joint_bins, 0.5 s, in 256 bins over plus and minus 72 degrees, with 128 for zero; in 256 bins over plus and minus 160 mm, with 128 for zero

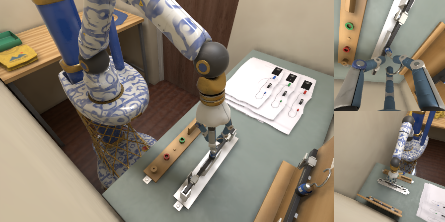R joints -15 24 -5 95 -1 48 8, 583 87 151, 24 0 -97, 97 5 24, 21, tips 0 -18 146, 16 8 147, -16 10 146. Torso joints 516. Base. Camera 710 -206 613, -50 44 -75, 68 74 -2

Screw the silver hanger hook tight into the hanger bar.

89 147 94 108 114 152 251 36 128 128 128 128 129 128 128 128 128 128 128 128 128
